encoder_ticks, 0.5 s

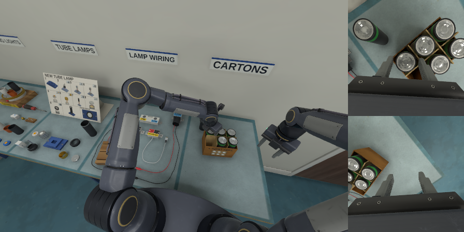R joints 1 20 -11 105 -20 53 36, 428 -315 227, 0 0 -100, -59 -80 0, 58. L joints -2 64 42 88 -76 51 40, 531 -73 150, 27 -20 -94, -59 -80 0, 59. Torso joints 589. Base. Camera 48 18 799, 62 16 -76, 25 -97 0
2064,2272,1920,3240,1820,2652,2460,58,2025,2781,2523,3050,1183,2630,2501,59,589,0,0,2048

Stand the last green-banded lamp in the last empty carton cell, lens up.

2064,2272,1920,3240,1820,2652,2460,58,2022,2763,2535,3042,1208,2649,2484,58,589,0,0,2048
